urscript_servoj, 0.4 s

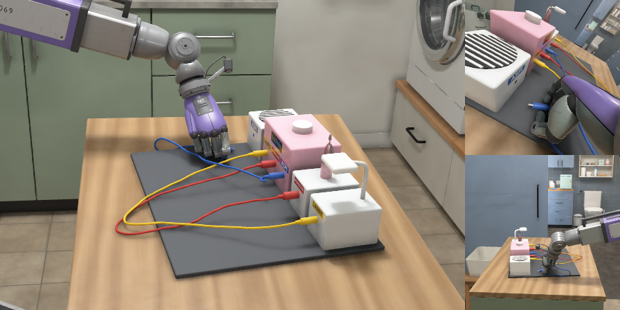R joints 1 74 80 -37 -59 98, 672 -100 8, 23 8 -97, 19 -98 -4, 7, tips 17 30 104, 18 66 105, 6 36 87, -8 32 78, -18 32 71. Torso joints 704. Base. Camera 541 -1441 675, 10 89 -44, 99 -9 4
servoj([0.0205, 1.2991, 0.080, -0.6472, -1.0336, 1.7146])
rq_move(237)
set_thumb([0.017, 0.030, 0.104])
set_index([0.018, 0.066, 0.105])
set_middle([0.006, 0.036, 0.087])
set_ring([-0.008, 0.032, 0.078])
set_little([-0.018, 0.032, 0.071])
set_torso([0.704])
set_base([0.000, 0.000, 0.0000])

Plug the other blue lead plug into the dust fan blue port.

servoj([0.0530, 1.3122, 0.066, -0.5781, -0.9435, 1.5408])
rq_move(239)
set_middle([0.006, 0.037, 0.087])
set_ring([-0.008, 0.031, 0.078])
set_base([0.000, 0.000, -0.0001])
